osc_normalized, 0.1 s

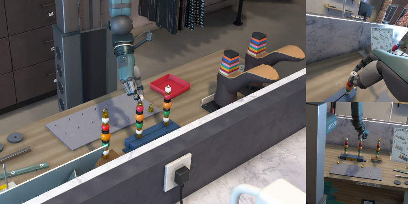R 650 -144 188, 32 30 -90, 68 -73 0, 7, tips 16 31 124, 16 61 125, 7 45 62. Base. Camera 1838 -828 1048, -72 44 -54, 50 86 4

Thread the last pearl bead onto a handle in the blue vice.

[0.000, -0.001, -0.018, 0.000, 0.000, 0.000, 1.00, -0.006, -0.025, 0.006, -0.005, 0.028, 0.009, 0.000, 0.000, 0.000, 0.000, 0.000, 0.000]
